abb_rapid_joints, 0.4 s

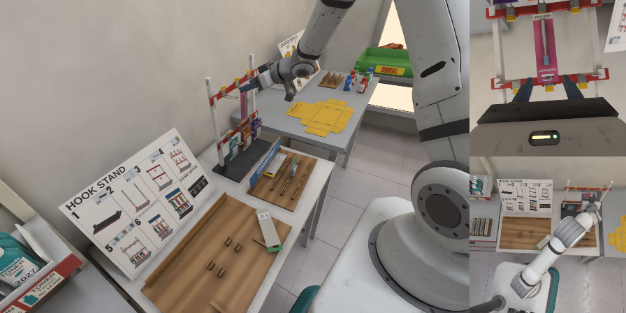R joints 36 38 106 -69 -42 38, 676 -281 1083, 87 13 -47, -14 99 1, 61. Torso joints 607. Base. Camera 155 319 1415, 56 -53 -64, -73 -68 -8
MoveAbsJ [36.4,38.3,106.5,-68.8,-42.0,38.3], vmax, fine, tool0;
g_MoveTo 60.9;
Set_torso [607.4];
Set_base [0.0,0.0,0.0];

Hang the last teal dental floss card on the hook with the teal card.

MoveAbsJ [42.4,35.0,115.5,-73.5,-43.6,34.4], vmax, fine, tool0;
g_MoveTo 69.6;
Set_base [0.2,0.0,0.0];
